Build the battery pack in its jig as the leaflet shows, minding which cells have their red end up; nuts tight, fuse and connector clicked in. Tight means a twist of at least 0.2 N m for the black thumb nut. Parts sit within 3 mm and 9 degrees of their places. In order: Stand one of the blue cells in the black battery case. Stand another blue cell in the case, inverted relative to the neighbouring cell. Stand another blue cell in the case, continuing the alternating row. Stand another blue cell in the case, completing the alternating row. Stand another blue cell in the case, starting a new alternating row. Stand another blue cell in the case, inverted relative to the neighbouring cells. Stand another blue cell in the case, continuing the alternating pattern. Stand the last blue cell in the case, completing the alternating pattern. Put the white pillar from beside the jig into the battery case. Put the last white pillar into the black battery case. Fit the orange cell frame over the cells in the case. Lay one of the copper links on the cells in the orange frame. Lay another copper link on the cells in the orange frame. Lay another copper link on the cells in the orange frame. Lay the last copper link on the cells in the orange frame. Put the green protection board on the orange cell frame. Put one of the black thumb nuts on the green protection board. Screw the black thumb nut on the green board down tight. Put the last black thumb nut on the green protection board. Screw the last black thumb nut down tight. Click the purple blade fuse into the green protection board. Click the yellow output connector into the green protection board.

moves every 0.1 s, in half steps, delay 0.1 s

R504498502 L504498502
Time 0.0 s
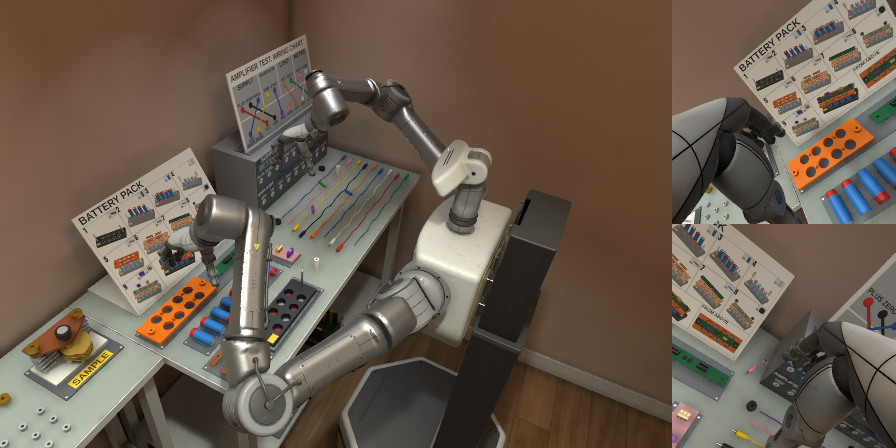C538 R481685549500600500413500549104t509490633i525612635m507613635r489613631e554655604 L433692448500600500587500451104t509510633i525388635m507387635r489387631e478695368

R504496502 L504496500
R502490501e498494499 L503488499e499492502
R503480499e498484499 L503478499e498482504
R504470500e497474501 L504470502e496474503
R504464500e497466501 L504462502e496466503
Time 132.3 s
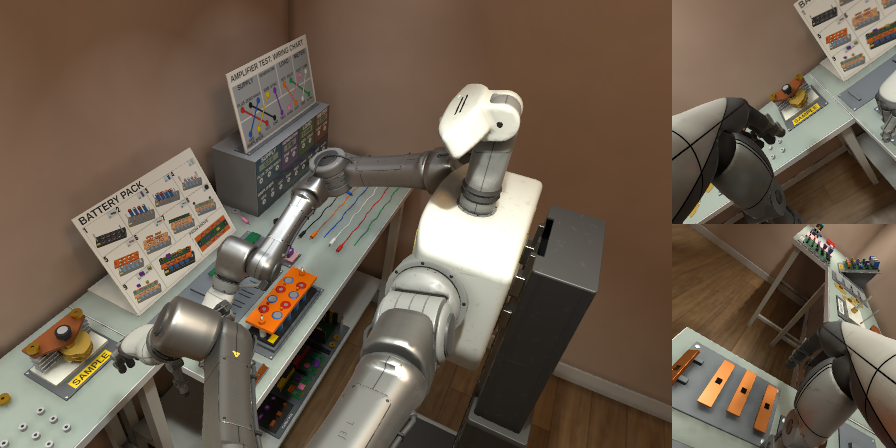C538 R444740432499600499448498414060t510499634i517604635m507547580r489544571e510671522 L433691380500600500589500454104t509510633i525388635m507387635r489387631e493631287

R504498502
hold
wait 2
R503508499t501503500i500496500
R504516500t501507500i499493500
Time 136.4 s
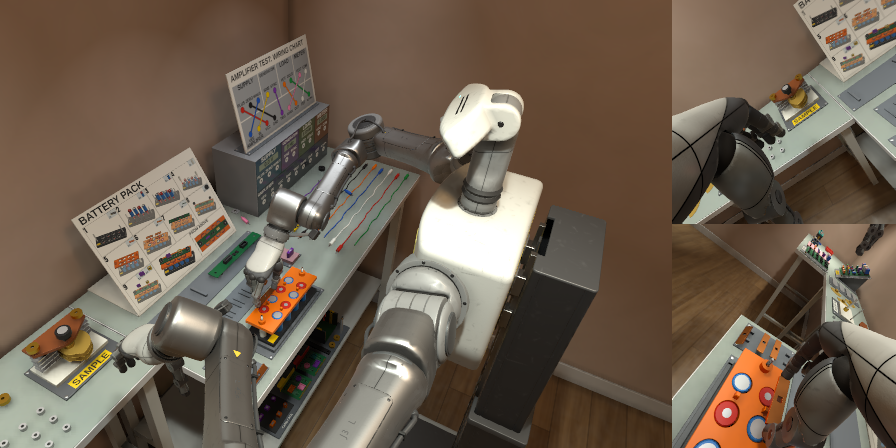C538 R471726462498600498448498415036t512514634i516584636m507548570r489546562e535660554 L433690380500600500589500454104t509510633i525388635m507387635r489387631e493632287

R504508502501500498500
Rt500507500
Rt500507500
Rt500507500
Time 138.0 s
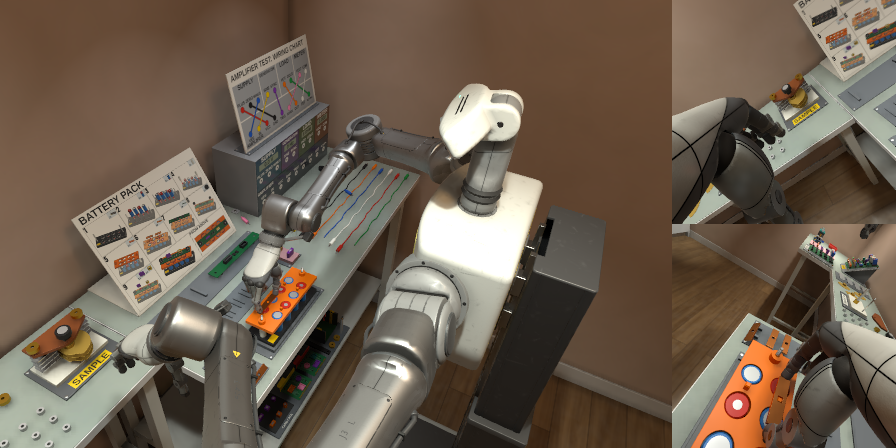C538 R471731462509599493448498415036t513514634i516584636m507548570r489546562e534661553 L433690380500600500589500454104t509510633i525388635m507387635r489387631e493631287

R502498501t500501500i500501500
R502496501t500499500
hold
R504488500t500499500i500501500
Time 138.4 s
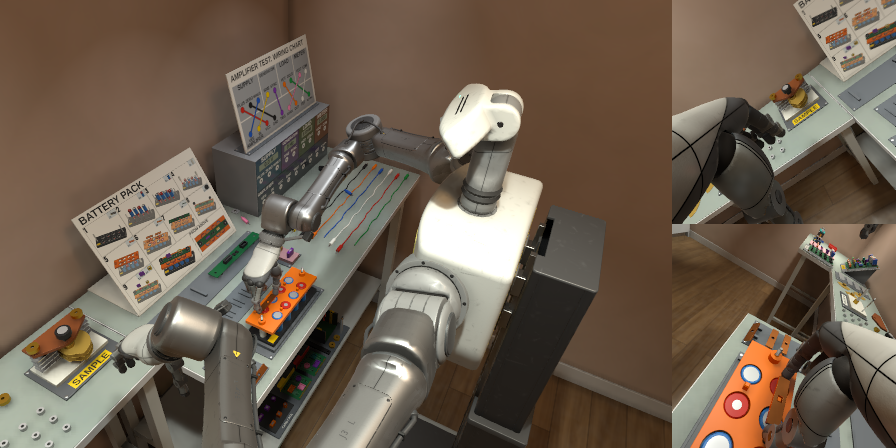C538 R470731463509599493448498415038t512513634i516585636m507548570r489546562e534661553 L433690380500600500589500454104t509510633i525388635m507387635r489387631e493631287

R504476500t500499500
R498454490t499495500i500505500m500500501r500500501e486466497
R488426474501500503500i500507500m500499505r500498505
R474426448503498504500t500498500m500500506r500498507
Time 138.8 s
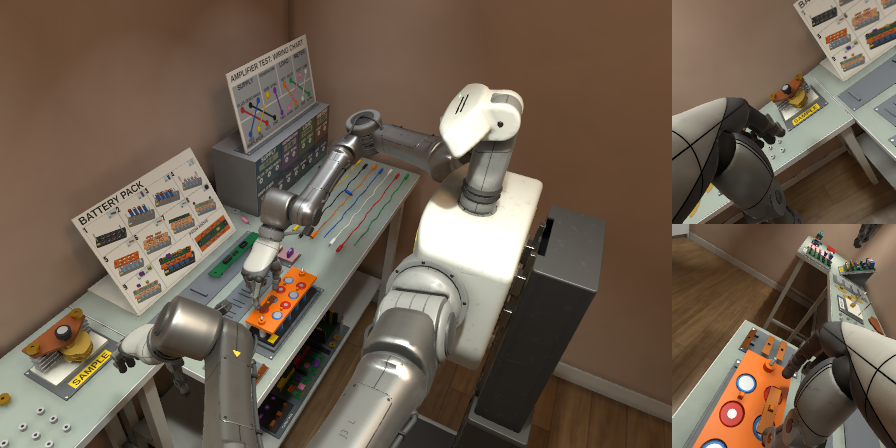C538 R470726462508599492448498415041t512511634i516587636m507548570r489546562e533657554 L433690380500600500589500454104t509510633i525388635m507387635r489387631e493631287

R461452421505498504500t500501500m500500506r500499506
R452478403504500506500m500499505r500500504
R449492399m500499504r500500503
R453516408502500505500
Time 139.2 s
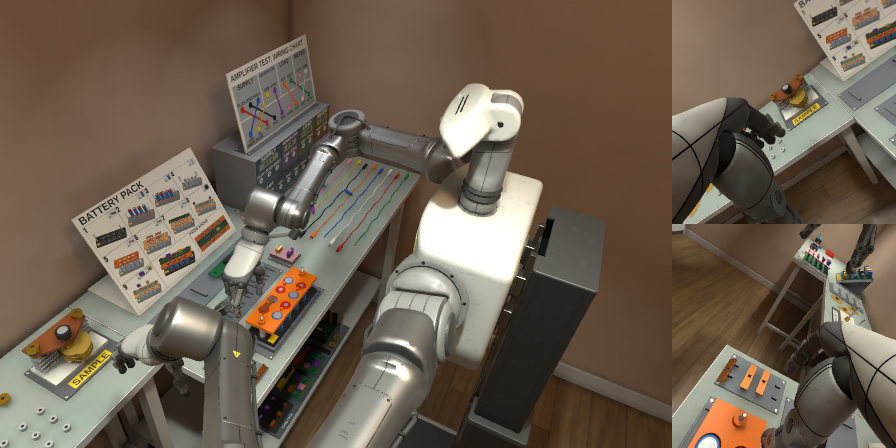C538 R462716447506600495448499414045t512509634i516593636m507547578r489544569e520653544 L433691380500600500589500454104t509510633i525388635m507387635r489387631e493631287

R459548420503500508500
R470578439503500508500
R483598463503500508500e491572451
R494594481e502566468
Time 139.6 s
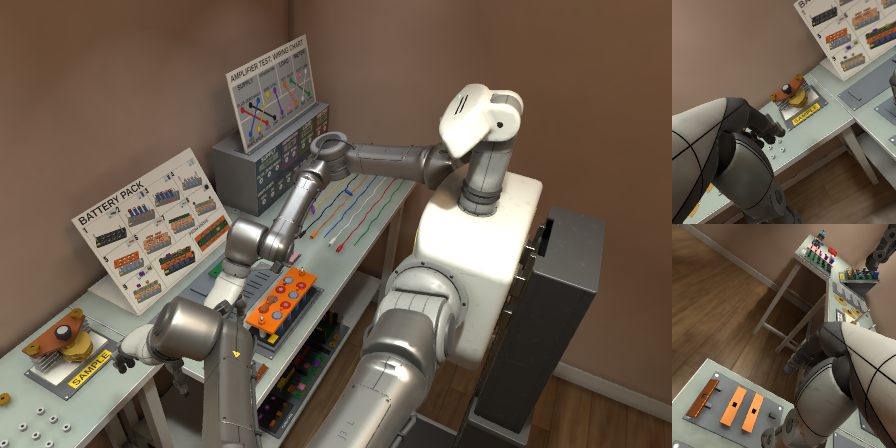C538 R452727429502600498449499414044t512509634i516593636m507547580r489544571e510662527 L433690380500600500589500454104t509510633i525388635m507387635r489387631e493631287

R501570494500500504500e509552482
R504542500500500504500e507532490
hold
R504504502
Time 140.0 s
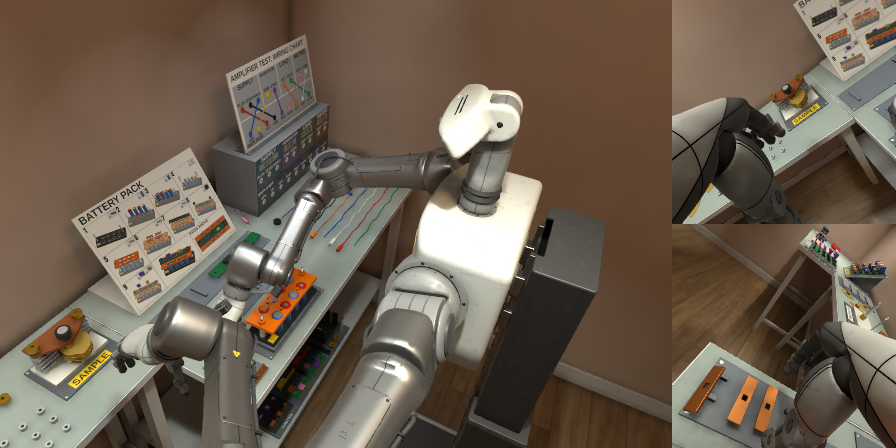C538 R451740427500600498449498414044t512509634i516593636m507547580r489544571e510672523 L433690380500600500589500454104t509510633i525388635m507387635r489387631e493631287

hold
hold
R502508501
R502516501
R502524501
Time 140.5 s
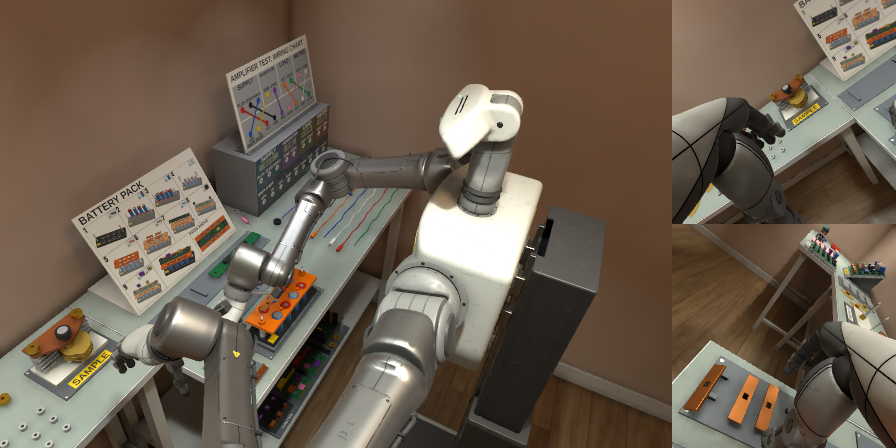C538 R451741427499600498449498414044t512509634i516593636m507547580r489544571e511673523 L433690380500600500589500454104t509510633i525388635m507387635r489387631e493631287

R502526501
R502524501
R502518501
R502508501
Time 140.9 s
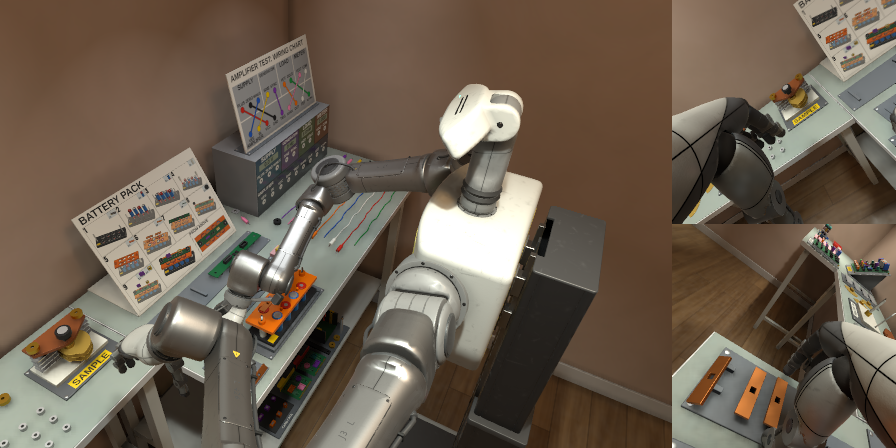C538 R451747427499600498449498414044t512509634i516593636m507547580r489544571e512676521 L433690380500600500589500454104t509510633i525388635m507387635r489387631e493631287

hold
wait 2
Ri500499500
Rt501504500i500496500
hold
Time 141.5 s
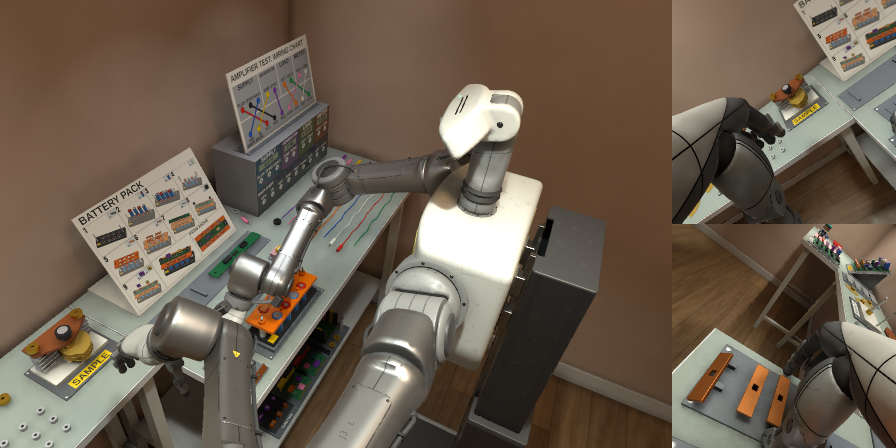C538 R451748427499600498449498414044t512509634i516592636m507547580r489544571e512677521 L433690380500600500589500454104t509510633i525388635m507387635r489387631e493631287

Ri500496500
Rt501503500i500495500
hold
Rt500503500i500495500
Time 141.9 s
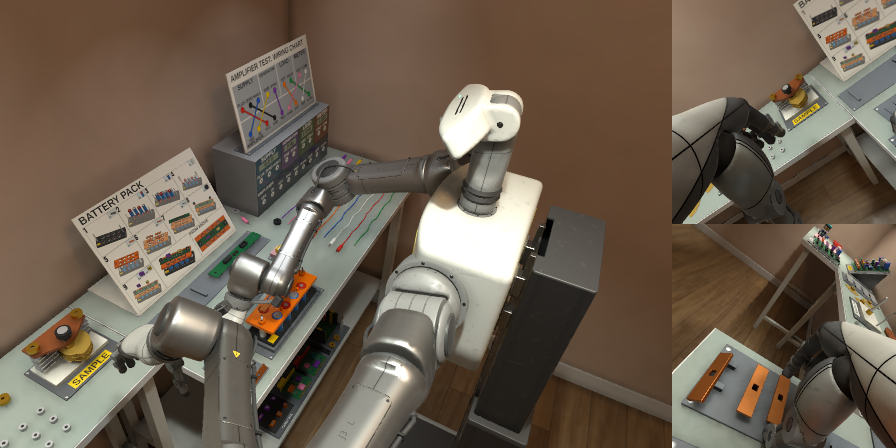C538 R451748427499600498449498414037t513514634i516586636m507547580r489544571e512677521 L433690380500600500589500454104t509510633i525388635m507387635r489387631e493631287

Rt500501500i500497499
Rt500505500i501493499m500500497r500500497
Rt500506500
R502496501t500508500m500500496r500500497
R502482501t500508500i500494500m500500497r500500497
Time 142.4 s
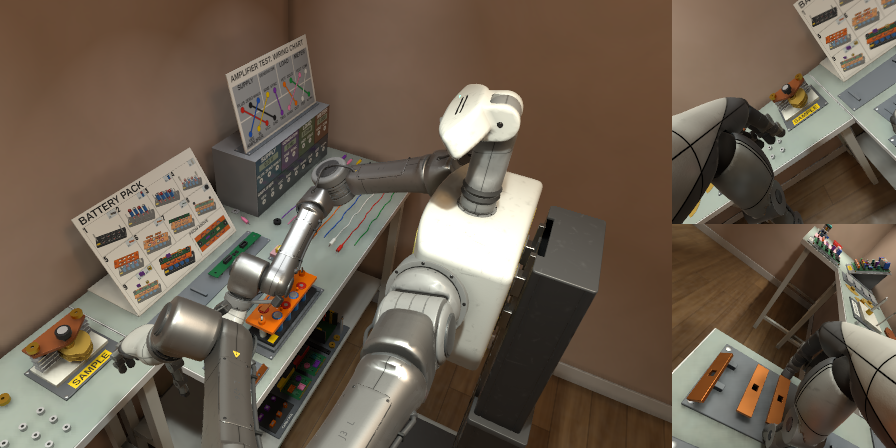C538 R451748427499600498449498414036t513514634i517584635m507547578r489544569e512677521 L433690380500600500589500454104t509510633i525388635m507387635r489387631e493631287

R504464502t500507499m500500497r500500497
R505434504t500507499i500493499m500500497r500500497
R508408511
R517402524t500506499m500500497r500501497
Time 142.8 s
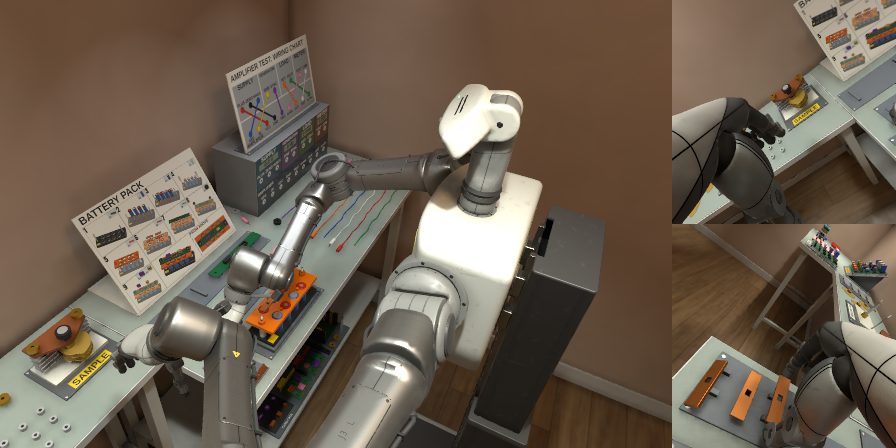C538 R451743427499600498449498414035t513515634i516585636m507547574r489544566e511673523 L433690380500600500589500454104t509510633i525388635m507387635r489387631e493631287

R526410542
R537438565t500507500m500501498e528446565
R547466583
R551488592
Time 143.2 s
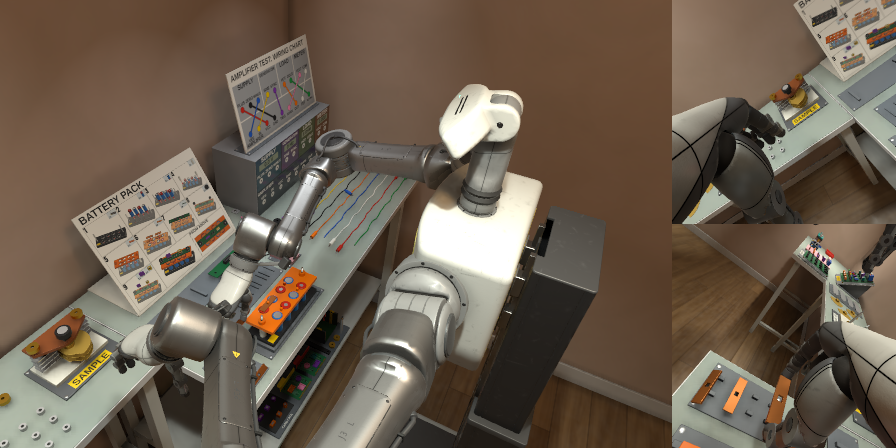C538 R456723436498600498449498414036t513514634i516584635m507547570r489545562e514661534 L433690380500600500589500454104t509510633i525388635m507387635r489387631e493631287

R552496594
R552500594
R555500593
R555502593
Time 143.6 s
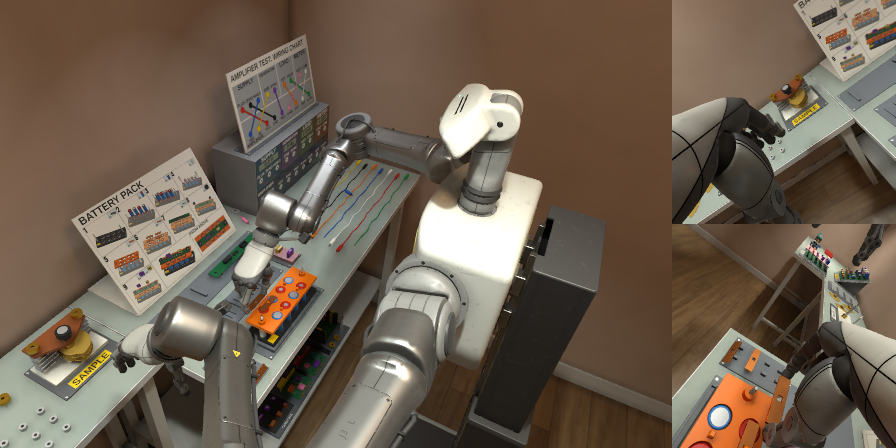C538 R465721453498600498449497414036t513514634i516584635m507548570r489545562e528657550 L433690380500600500589500454104t509510633i525388635m507387635r489387631e493631287

R553504592
R550518589e571474546
R544530579e561484534
R529532550e536498517
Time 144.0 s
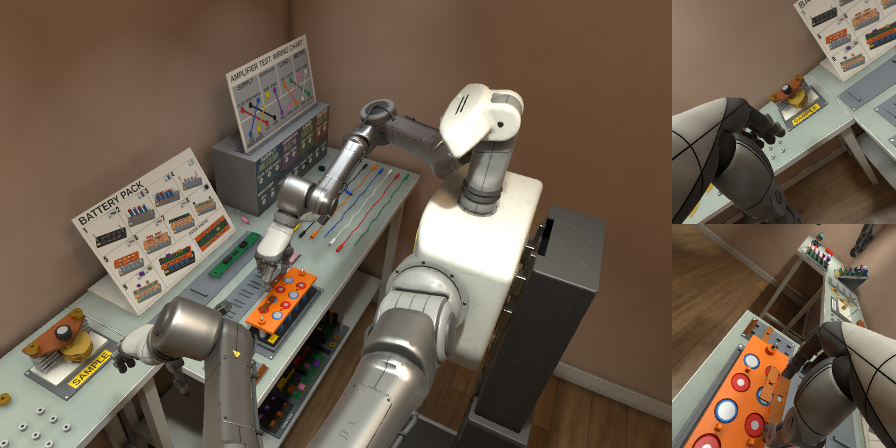C538 R477723474498600498449498414036t513514634i516584635m507548570r489545562e545652562 L433690380500600500589500454104t509510633i525388635m507387635r489387631e493632287

R515526520
R505514504
Rt500507499r499501500
Rt500507499
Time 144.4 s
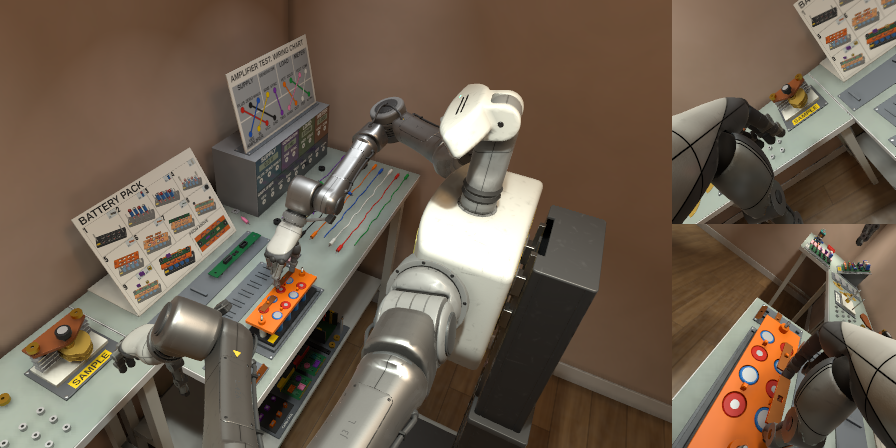C538 R480728481499600498449498414036t513514634i516584635m507548570r489545562e550652565 L433690380500600500589500454104t509510633i525388635m507387635r489387631e493632287

Rt500507499
R502500501499500497500t500507500
R500504500499500493500t500507500
R499506497499500488500t500507500
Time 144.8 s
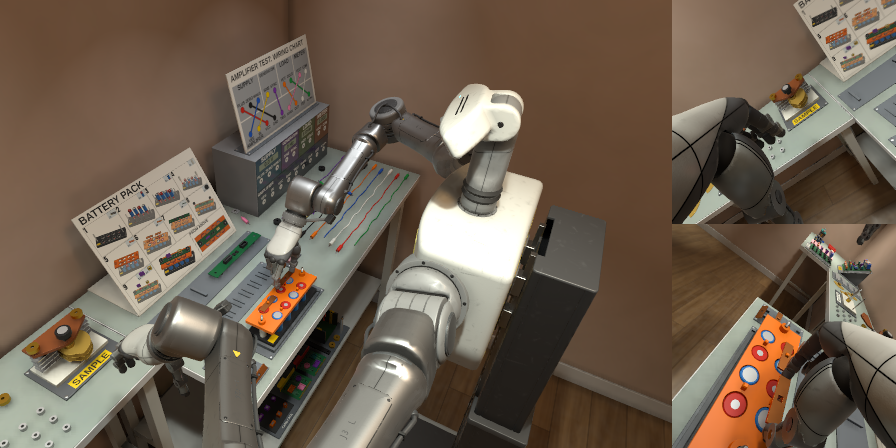C538 R480728481499600498449498414036t513514634i516584635m507548570r489546562e550652565 L433690380500600500589500454104t509510633i525388635m507387635r489387631e493632287

R499508497498500490500t500507499
R501508498t500507499
R503508499t500507499i501494500
R504506502t500507500
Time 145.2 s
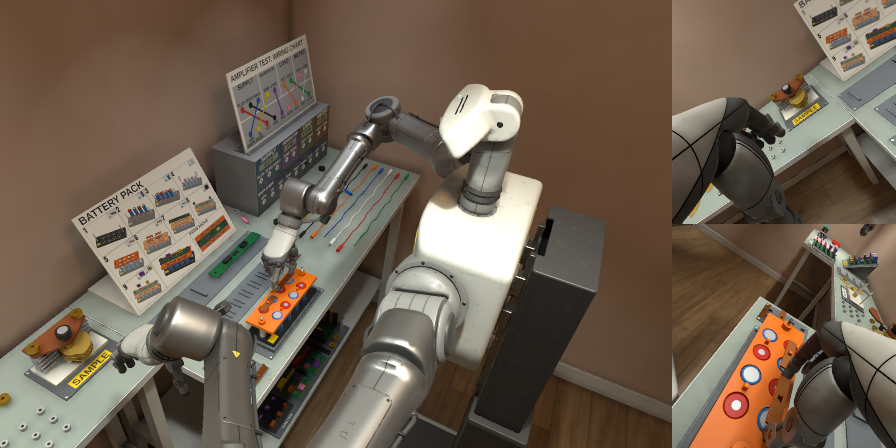C538 R480730480506600497449501414036t513514634i516584635m507548570r489546562e547651563 L433691380500600500589500454104t509510633i525388635m507387635r489387631e493632287

Rt500507500
Rt500507499
Rt500507499
Rt500507499i500493499
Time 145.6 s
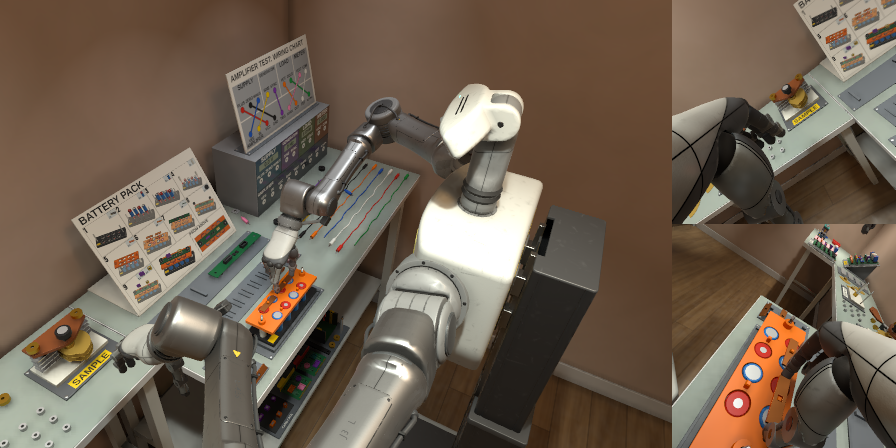C538 R480731480506600497449500414036t513514634i517584636m507548570r489546562e547652563 L433690380500600500589500454104t509510633i525388635m507387635r489387631e493632287

Rt500505500i500495500
Rt500502500i500498500
R503496499t500499500i501500500
Ri500501500
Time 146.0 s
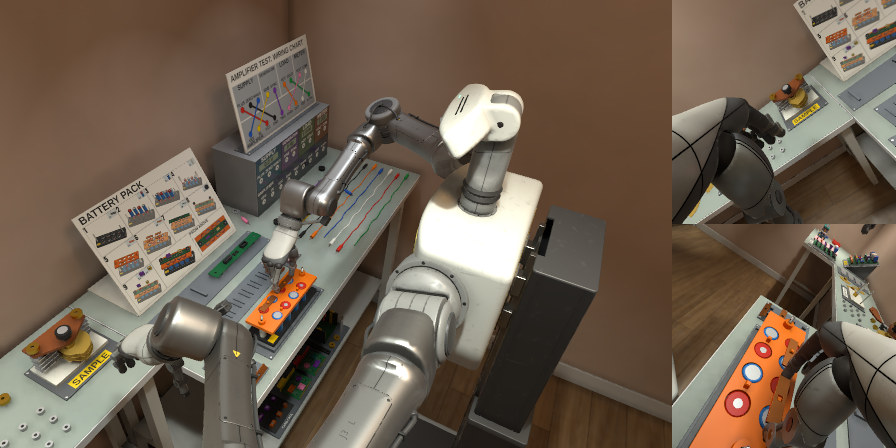C538 R480731480506600497449500414036t513514634i516585636m507548570r489546562e547652563 L433690380500600500589500454104t509510633i525388635m507387635r489387631e493632287

R502494501t500499500i500501500
R502484501i500501500
R502468496t499497500i500504500m500500501
R495446478499500502500t499496500i500507500m500499505r500499504
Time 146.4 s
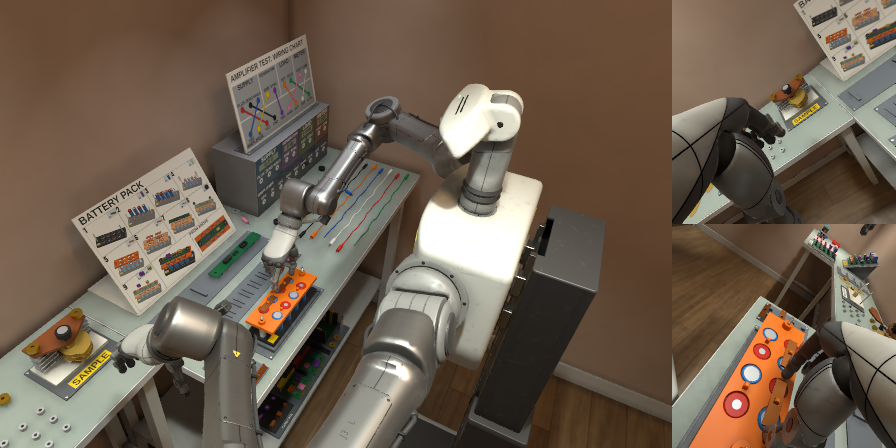C538 R480730480506600497449500414038t512513634i517586636m507548570r489546562e547651563 L433690380500600500589500454104t509510633i525388635m507387635r489387631e493632287

R485434453501500503500m500500506r501498506
R476450426501500503500t500499500m500500506r501498507
R468476406501500503500m500500505e425514453
R465492398r500500503e421524444
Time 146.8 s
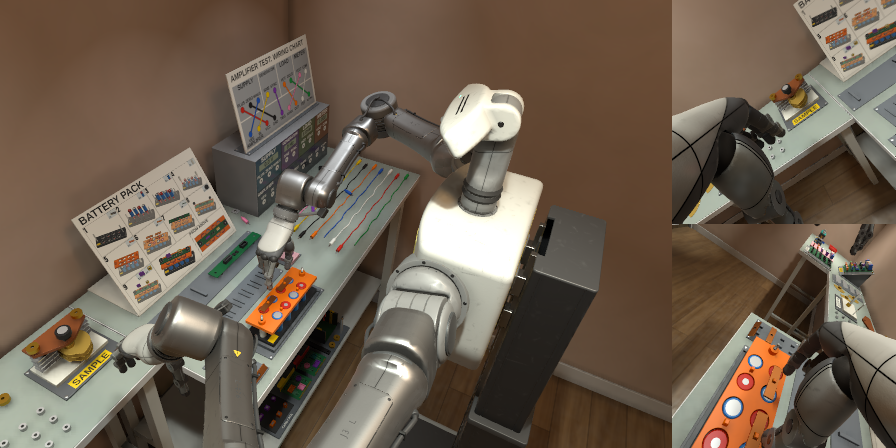C538 R477719474505600497449500414045t512509634i517592636m507548575r489544567e540647560 L433690380500600500589500454104t509510633i525388635m507387635r489387631e493632287

R465496398500500504500e425530439
R466498401m500500501e429532435
R467500399500500504500e430528428
R467504399
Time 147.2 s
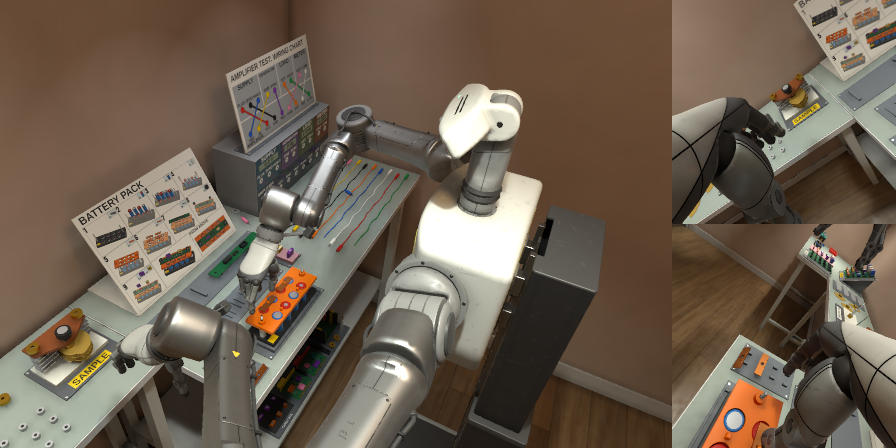C538 R468718450503600498449500414045t512509634i517593636m507547580r489544571e524653547 L433691380500600500589500454104t509510633i525388635m507387635r489387631e493631287

R467516404500500504500
R472544420
R481572439500502504500
R491584464
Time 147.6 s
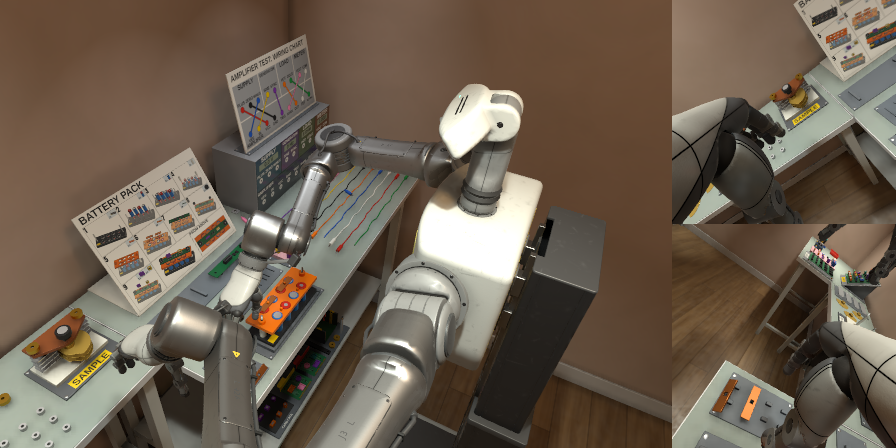C538 R461722430502600499449500414045t512509634i517593636m507547580r489544571e511660531 L433691380500600500589500454104t509510633i525388635m507387635r489387631e493631287

R497580483500500504500
R502560496
R503538499498500504500
R502516501
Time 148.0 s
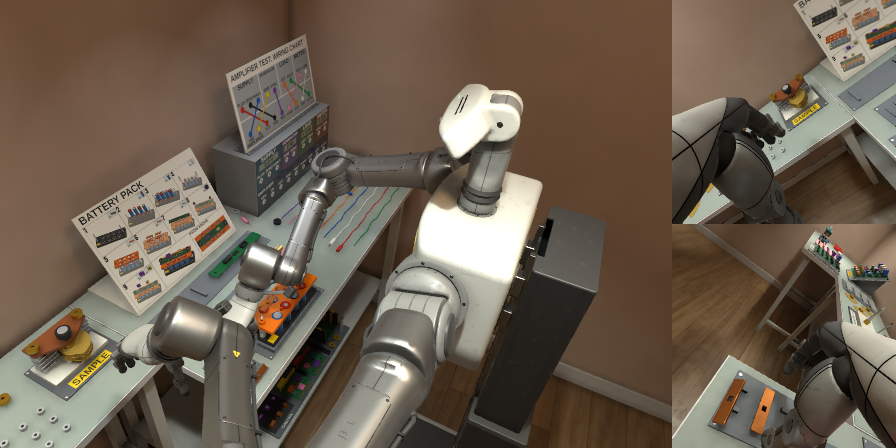C538 R459737424500600499449499414045t512509634i517593636m507547580r489544571e511673524 L433690380500600500589500454104t509510633i525388635m507387635r489387631e493631287

hold
hold
R503508504
R501518503
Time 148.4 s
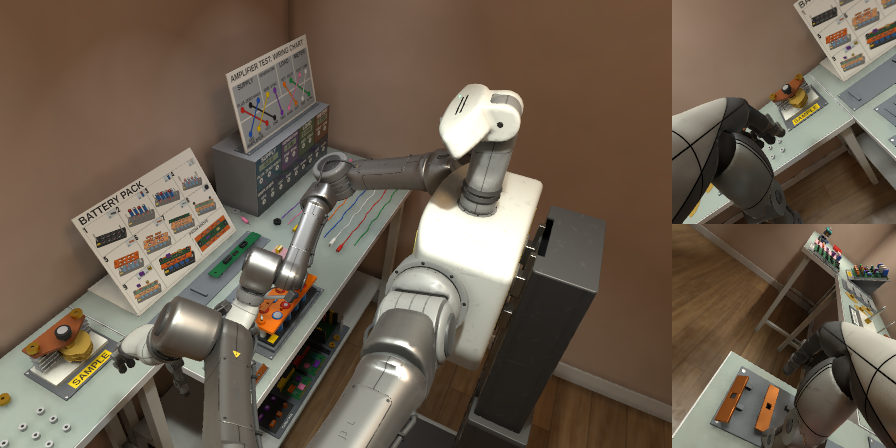C538 R459741424499600498448498414045t512509634i517593636m507547580r489544571e512675524 L433690380500600500589500454104t509510633i525388635m507387635r489387631e493631287

R502524501
R502526501
R504524500
R503518499
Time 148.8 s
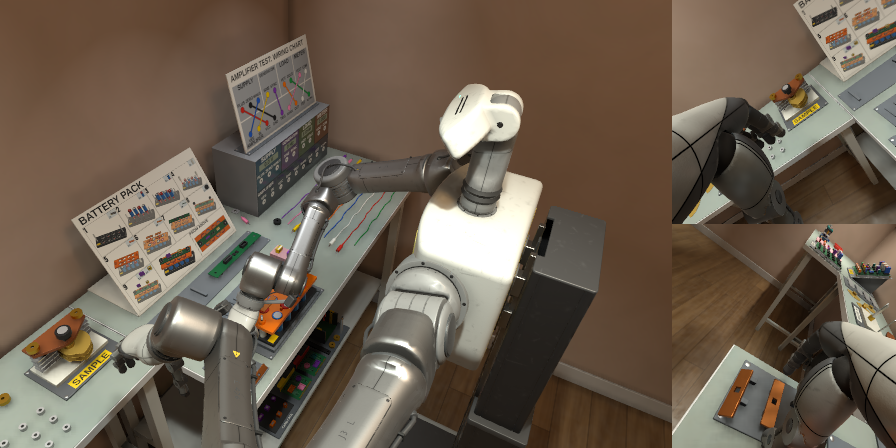C538 R459745424499600498448498414045t512509634i517593636m507547580r489544571e513678523 L433690380500600500589500454104t509510633i525388635m507387635r489387631e493631287

R502508501
hold
hold
hold
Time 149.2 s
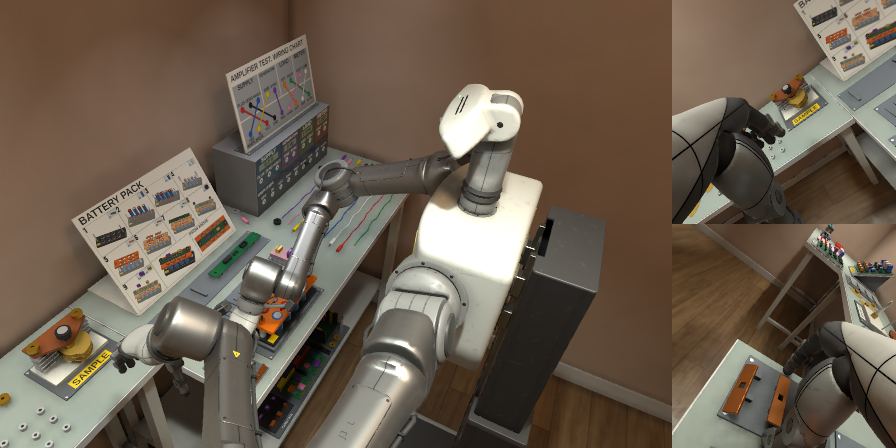C538 R459748424499600498448498414045t512509634i517593636m507547580r489544571e514680522 L433690380500600500589500454104t509510633i525388635m507387635r489387631e493631287

Rt500502500i499498500
Rt501504500i500496500
Ri500496500
Rt500503500i500496500
Rt501503500i500496500
Ri500496500
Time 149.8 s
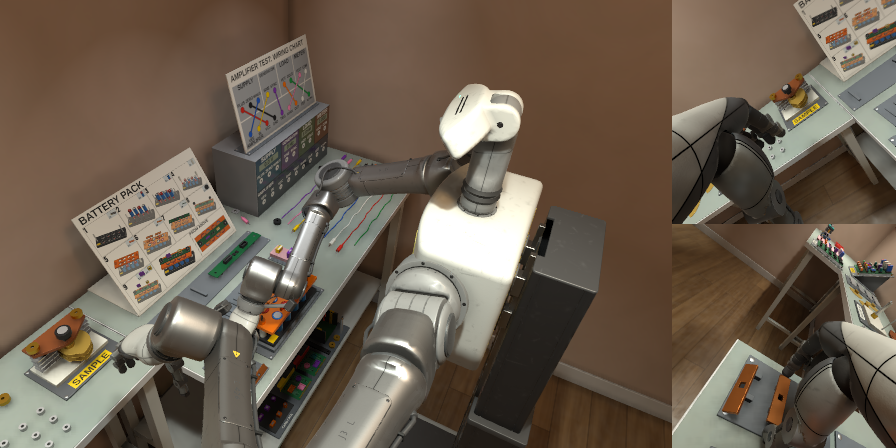C538 R459748424499600498448498414039t512513634i516589636m507547580r489544571e514680522 L433690380500600500589500454104t509510633i525388635m507387635r489387631e493631287

Ri500495500
Rt499500500i500498499
Rt500505500i501494499m500500498r500500498
Rt500506500m500500496r500500497
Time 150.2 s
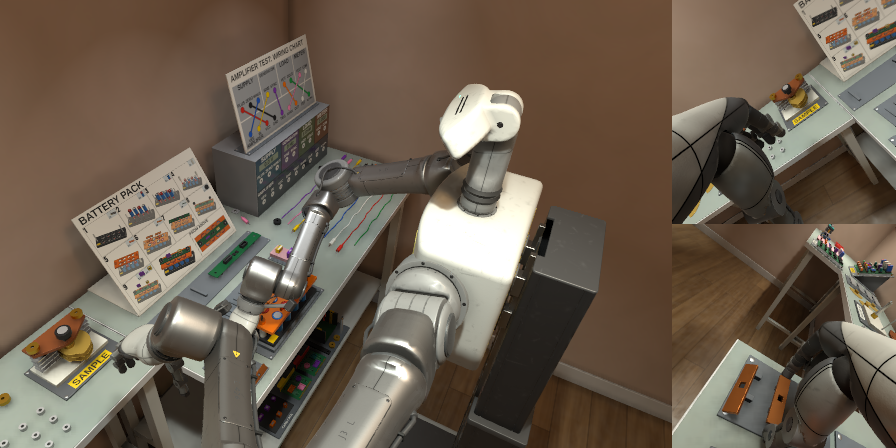C538 R459748424499600498448498414037t512513634i516585635m507547580r489544571e514680522 L433690380500600500589500454104t509510633i525388635m507387635r489387631e493631287

R503490499t500508500i500494500r500500497
R503474499t500508500m500500497r500500497
R504448502t500507499i500493499m500500497r500500497
R505416504t500506499m500500497r500500497e481438515
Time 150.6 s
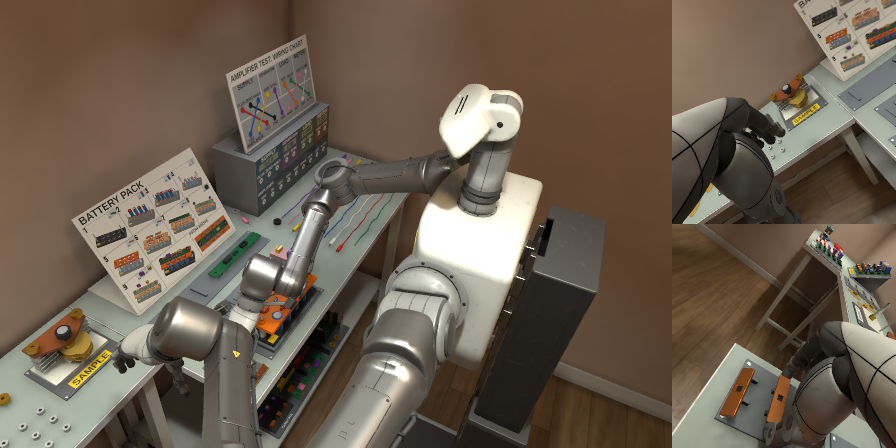C538 R459746424499600498448498414035t513515634i516585635m507547576r489544567e514679523 L433690380500600500589500454104t509510633i525388635m507387635r489387631e493631287

R508396511t500506499m500500497r500501497
R512390517t500507500m500500497r500501497
R523402531
R535416551t500508500m500501498r500501498
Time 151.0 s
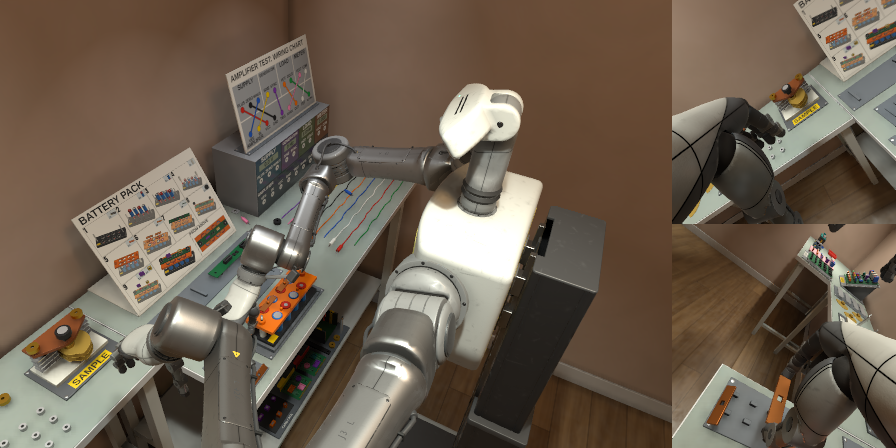C538 R460726426499600498448498414035t513514634i516584635m507547572r489545563e511665528 L433690380500600500589500454104t509510633i525388635m507387635r489387631e493631287

R547442572
R556472587
R559498593
R559512593t500507499i501494500
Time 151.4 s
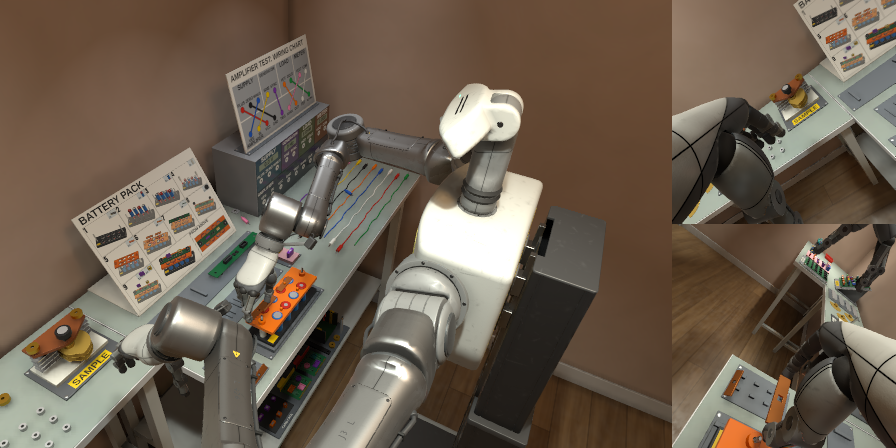C538 R468714440498600498448497414036t513514634i516584635m507548570r489546561e520655542 L433690380500600500589500454104t509510633i525388635m507387635r489387631e493631287

R550534580
R537564560
R526570537e536534517
R514550518
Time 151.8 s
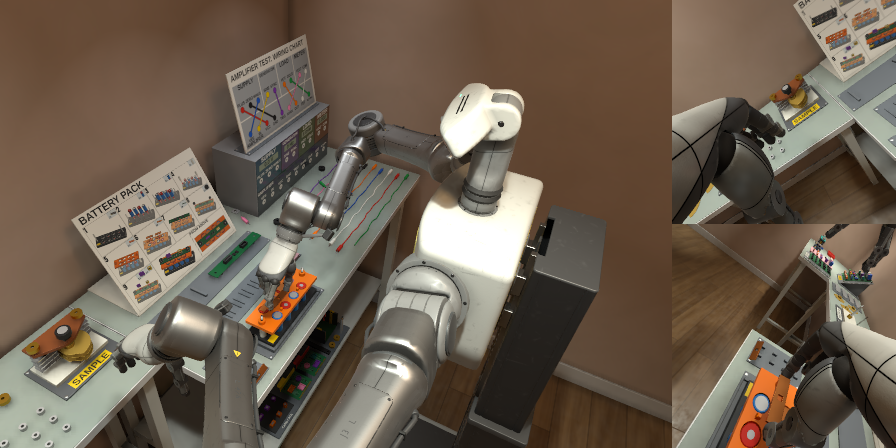C538 R479723457499600498448498414036t513515634i517585635m507548570r489546561e535658555 L433690380500600500589500454104t509510633i525388635m507387635r489387631e493631287

R506526505
hold
hold
hold
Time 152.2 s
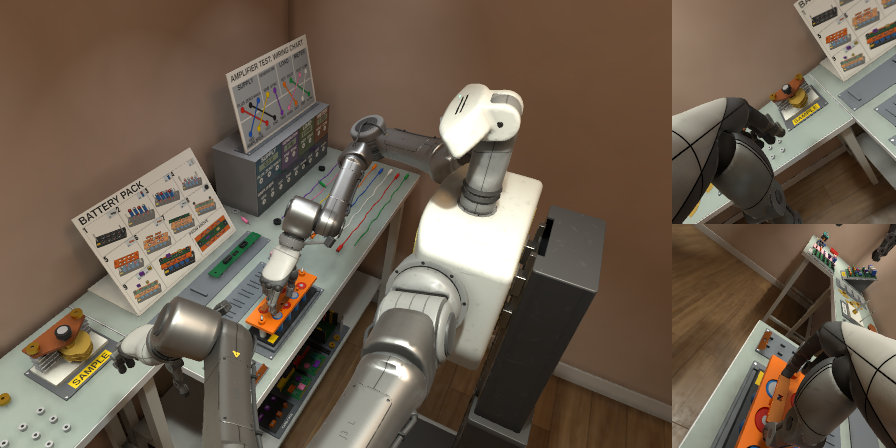C538 R480728458499600498448498414036t513515634i517585635m507548570r489546561e537662556 L433691380500600500589500454104t509510633i525388635m507387635r489387631e493631287

R502502501501500494500
R500506500500502491500
R500508500499502493500
R502510501
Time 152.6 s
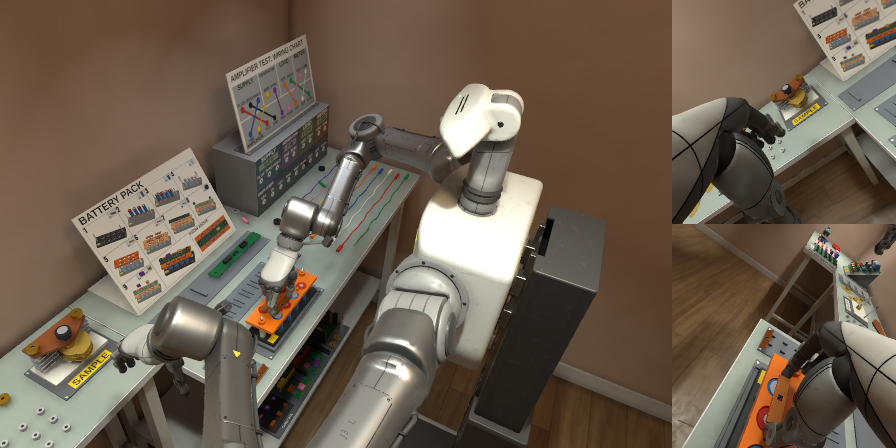C538 R480729458503600498448500415036t513515634i517585635m507548570r489546561e536661555 L433690380500600500589500454104t509510633i525388635m507387635r489387631e493631287

R504508502
R504506500
hold
hold
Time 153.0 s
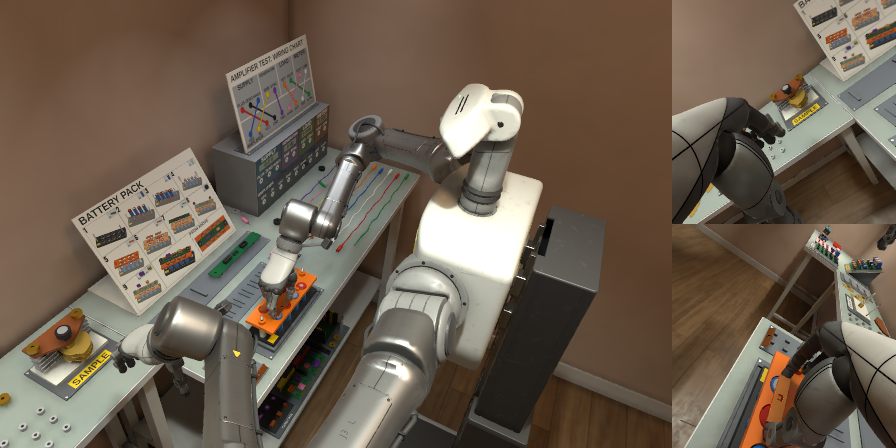C538 R480731458504600498448500415036t513515634i517585635m507548570r489546561e536662555 L433690380500600500589500454104t509510633i525388635m507387635r489387631e493631287

hold
R502488501
R502478501
R502480501
hold
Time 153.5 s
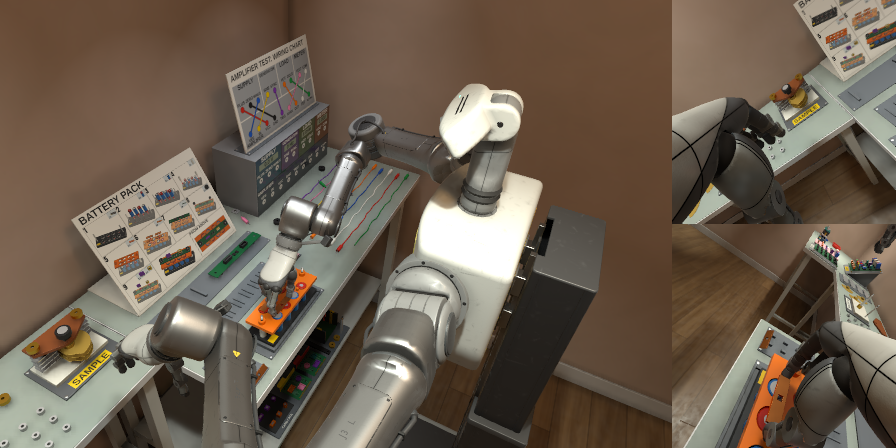C538 R480728458504600498448500415036t513515634i517585635m507548570r489546561e536661555 L433690380500600500589500454104t509510633i525388635m507387635r489387631e493631287

hold
hold
R503504499504500506500
R504510497508502511500
R504512497
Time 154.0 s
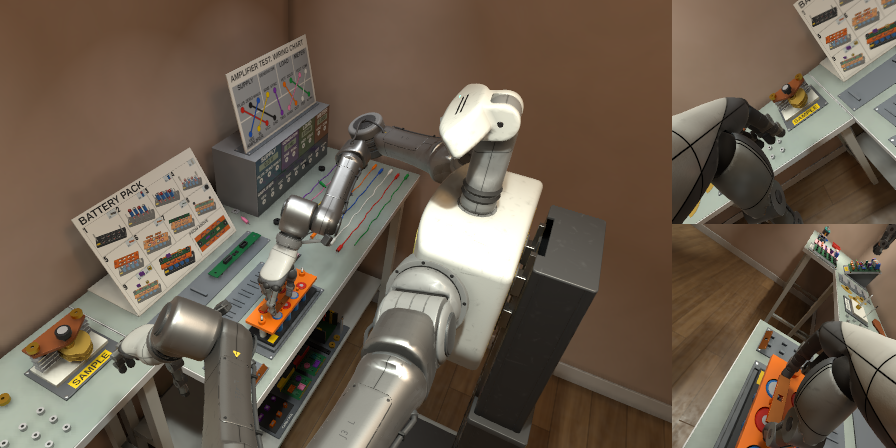C538 R480728458502600499448500415036t513515634i517585635m507548570r489546561e536661555 L433690380500600500589500454104t509510633i525388635m507387635r489387631e493631287

R503510499503502504500
R502508501
R504506502499500502500
hold
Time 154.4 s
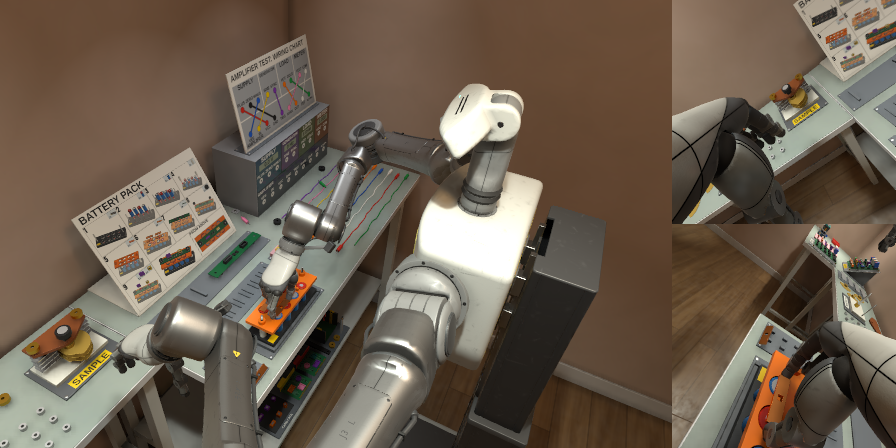C538 R480731458499600502446501416036t513515634i517585635m507548570r489546561e536665554 L433690380500600500589500454104t509510633i525388635m507387635r489387631e493631287

hold
hold
R502498501t501505500i500495500
R502496501t500502500i500498500
